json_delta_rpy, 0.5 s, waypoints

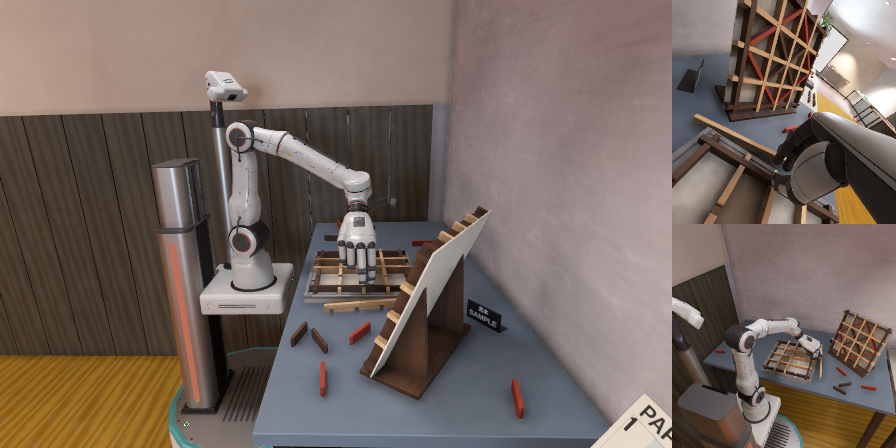R 470 -250 73, 1 -9 -100, -2 -100 9, 13, tips 21 49 176, 34 83 178, 9 83 178, -14 57 89, -30 56 83. Base. Camera 428 -1278 554, -4 96 -29, 100 3 -3

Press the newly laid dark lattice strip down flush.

{"arm": {"position": {"x": -48.8, "y": -11.8, "z": -7.7}, "rotation": {"roll": -0.1, "pitch": 0.5, "yaw": 0.1}, "thumb": {"thumb_x": 0.0, "thumb_y": -0.4, "thumb_z": -0.2}, "index": {"index_x": 0.0, "index_y": 0.5, "index_z": -0.1}, "middle": {"middle_x": 0.0, "middle_y": 0.5, "middle_z": -0.1}, "ring": {"ring_x": 0.0, "ring_y": 0.0, "ring_z": 4.0}, "little": {"little_x": 0.3, "little_y": 0.1, "little_z": 1.4}}}
